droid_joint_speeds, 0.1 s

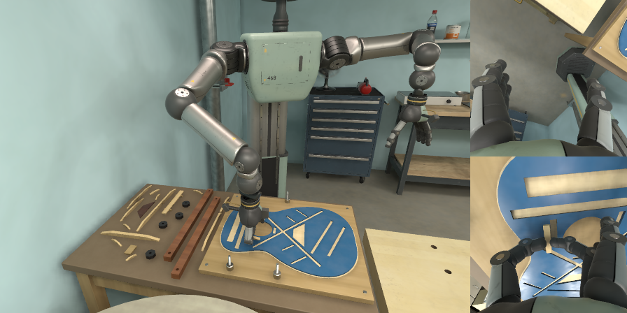R joints 70 36 -101 80 -66 -6 -23, 503 -224 38, -10 5 -99, -91 41 11, 4, tips 0 -12 129, 23 86 142, 0 9 131, -23 86 142. L joints 133 81 -137 127 -84 3 -137, 371 415 276, -1 1 -100, 0 -100 -1, 126, tips 0 76 145, 23 -74 147, 0 -74 147, -23 -74 147. Torso joints 929. Base. Camera 1226 -391 670, -90 15 -41, 17 98 -3

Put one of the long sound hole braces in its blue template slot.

[-0.07, 0.07, 0.01, 0.13, 0.10, -0.07, 0.02, 1.00, 0.000, 0.000, 0.000, 0.000, 0.000, 0.000, 0.000, 0.000, 0.000, 0.000, 0.000, 0.000, 0.00, 0.00, 0.00, -0.01, 0.00, 0.00, 0.00, 0.00, 0.000, 0.000, 0.000, 0.000, 0.000, 0.000, 0.000, 0.000, 0.000, 0.000, 0.000, 0.000, 0.000, 0.000, 0.000, 0.00]
